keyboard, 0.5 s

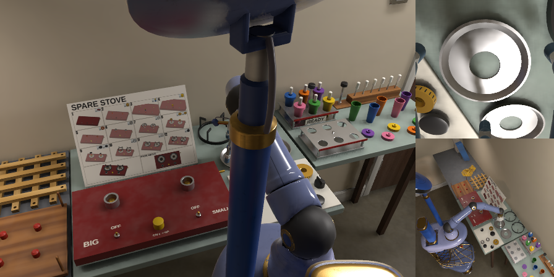R 109 892 1050, -1 100 -1, 56 1 83, 142, tips 0 -82 147, 71 41 146, -71 41 147. Base. Camera 948, -1 63 78, 100 1 0

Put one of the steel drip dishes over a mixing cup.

> f34 x6 thumb 0 7 0 index -6 -4 0 middle 4 -3 0
